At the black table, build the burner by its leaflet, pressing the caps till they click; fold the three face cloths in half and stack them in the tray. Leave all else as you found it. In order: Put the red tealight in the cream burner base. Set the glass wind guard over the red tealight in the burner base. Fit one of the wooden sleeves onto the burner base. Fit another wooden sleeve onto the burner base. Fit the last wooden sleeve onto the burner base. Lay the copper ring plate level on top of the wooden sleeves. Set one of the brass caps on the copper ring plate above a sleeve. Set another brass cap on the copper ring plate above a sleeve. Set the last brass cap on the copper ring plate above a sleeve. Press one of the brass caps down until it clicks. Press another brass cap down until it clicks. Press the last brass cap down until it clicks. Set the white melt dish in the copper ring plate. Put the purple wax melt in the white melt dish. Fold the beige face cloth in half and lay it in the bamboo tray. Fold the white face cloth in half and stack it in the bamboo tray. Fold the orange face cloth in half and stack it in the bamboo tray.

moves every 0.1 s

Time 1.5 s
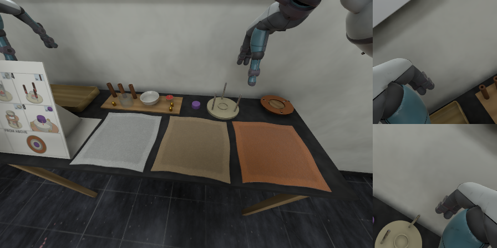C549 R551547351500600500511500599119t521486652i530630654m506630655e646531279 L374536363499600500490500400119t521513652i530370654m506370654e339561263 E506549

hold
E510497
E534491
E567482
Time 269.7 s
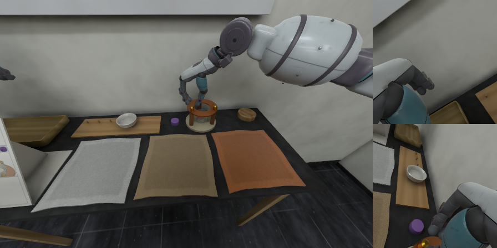C542 R507569362500600501409500542019t522536653i529575655m506577654e633533305 L352539336499600500509500400119t521513652i530370654m506370654e336564231 E495542

Rt499504500i500493500m500495500
Rt499504500i500493499m500495500
Rt500504500i500493499m500495500
Rt500505500m500495500
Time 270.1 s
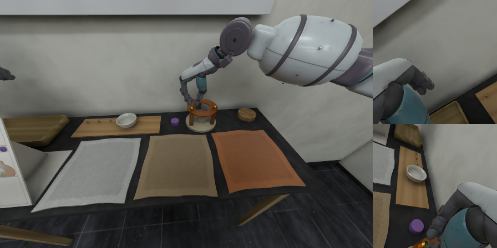C542 R507569362500600501409500542007t521541653i529566654m506571655e633533305 L352539336499600500509500400119t521513652i530370654m506370654e336564231 E495542

Rt500505500m500495500
Rt500505500m500495500
Rt500505500m500496500
Rt500505500
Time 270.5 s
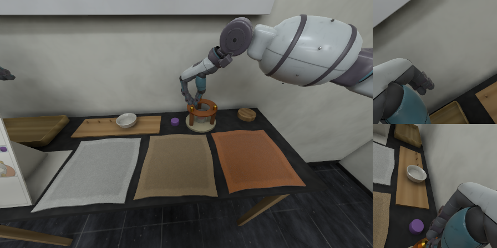C542 R507569362500600501409500542000t522547653i529564654m506565655e633533305 L352539336499600500509500400119t521513652i530370654m506370654e336564231 E495542

Rt500505500
Rt500503499i500498500m500498500
Rt501510496i500493497m500496498
Rt500506498i500495499m500498499
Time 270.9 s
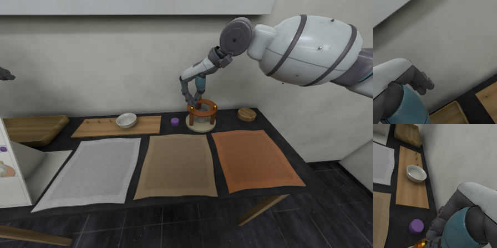C542 R507569362500600501409500542000t521550653i529564655m506563654e633533305 L352539336499600500509500400119t521513652i530370654m506370654e336564231 E495542

R500500499t500503499i500497499m500500499
R500501496m500501500
R501502494
R501503494
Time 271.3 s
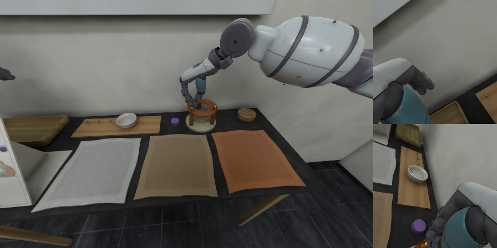C542 R508570360500600501409500542000t521549653i530564655m506563653e633533305 L352539336500600500509500400119t521513652i530370654m506370654e336564231 E495542

R500503496499500499500t501503499i500498499
R500503498
R499504499
R500504500
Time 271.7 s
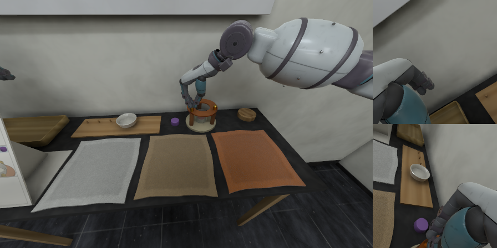C542 R507571359501600500409501542000t521550653i530565654m506563653e633534305 L352539336500600500509500400119t521513652i530370654m506370654e336564231 E495542

R500503500t500502499
R500503500
R500504500i500497499m500499500
R500505500m500499501
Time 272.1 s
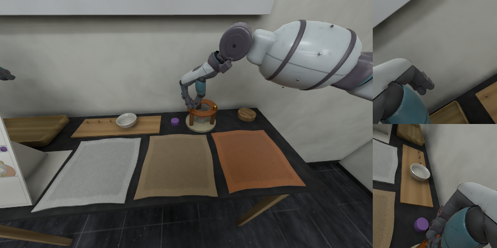C542 R507572359501600500409501542000t521549653i530565654m506562653e633534305 L352539336499600500509500400119t521513652i530370654m506370654e336564231 E495542

R500505500t501507498i500494498m500499500
Rt501508498m500499500
Rt501506499i500495499
Rt501505499
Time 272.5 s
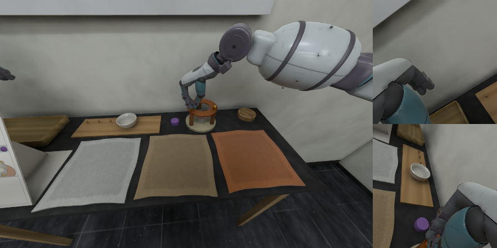C542 R507572359501600500409501542000t521550653i530564655m506562654e633534305 L352539336499600500509500400119t521513652i530370654m506370654e336564231 E495542

hold
R500505500
R500508500
R500511500
R500513500
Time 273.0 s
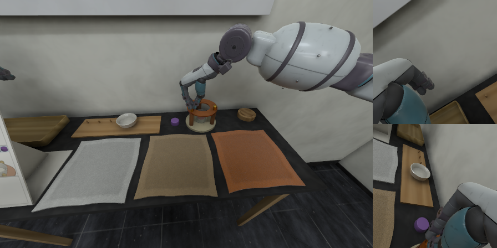C542 R507573360501600500409500542000t521550653i531563655m506561653e633535305 L352539336499600500509500400119t521513652i530370654m506370654e336564231 E495542

R500516500
R500517501
R500518500
R500519500
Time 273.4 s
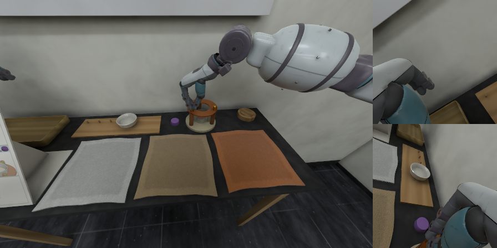C542 R507573360500600501409500542000t521549653i531563655m506561653e634535305 L352539336499600500509500400119t521513652i530370654m506370654e336564232 E495542

hold
R500520500
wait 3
R500521500
hold
hold
R500504502
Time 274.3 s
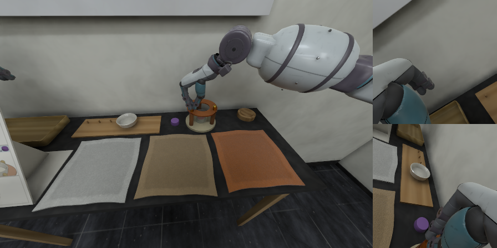C542 R507573360500600501409500542000t521549653i531563655m506561653e634536305 L352539336499600500509500400119t521513652i530370654m506370654e336564232 E495542

R500504501
R500498500i499496498
R502490499
R505490500
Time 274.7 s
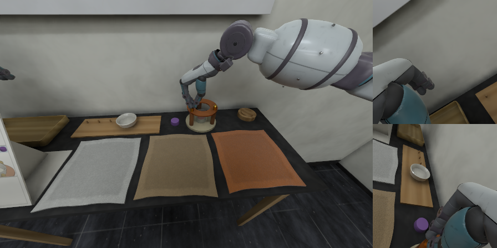C542 R508570359501600500409501542000t521550653i530564655m506561654e633535305 L352539336500600500509500400119t521513652i530370654m506370654e336564231 E495542

R511494501t501506498m500501500
R518499502t501507498i499495498
R524500502t501508498m500500499e515500486
R526501502t501509497i500494497e518499483
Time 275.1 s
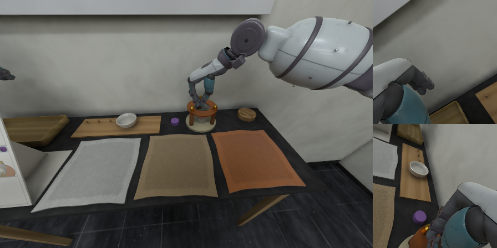C542 R516570360501600500409501542000t521551653i530564655m506562653e638535301 L352539336500600500509500400119t521513652i530370654m506370654e336564231 E495542

R526500502t502509497i500493497m500499499
R525500502t502510496i500492497m501498499
R525500503500500500500t501503499i499496499m500500501
R522501503t501500500i500498500m500501501
